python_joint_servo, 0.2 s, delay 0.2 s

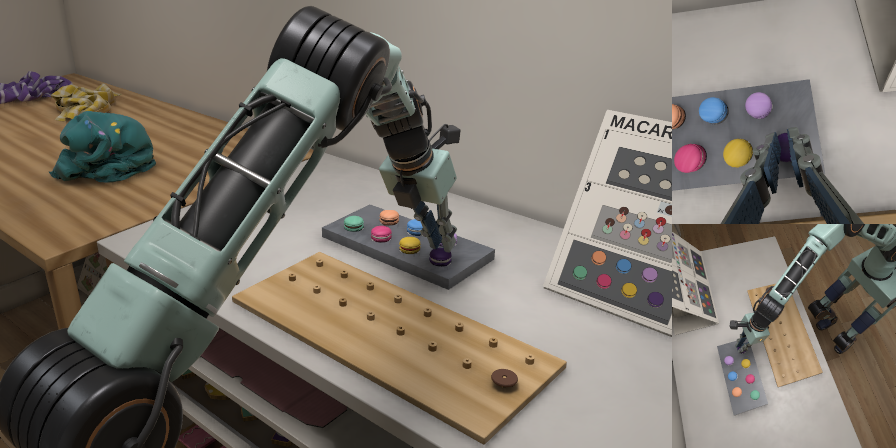R joints 15 50 27 73 -44 41 -144, 756 -20 866, 42 -12 -90, -15 -99 6, 13. Torso joints 275. Camera -259 -383 1421, 78 43 -44, 47 -88 -3
arm.servo_j([0.253, 0.881, 0.475, 1.277, -0.761, 0.710, -2.518])
arm.gripper.move(0.013)
torso.move(0.275)

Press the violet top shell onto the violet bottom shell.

arm.servo_j([0.245, 0.902, 0.456, 1.290, -0.777, 0.678, -2.497])
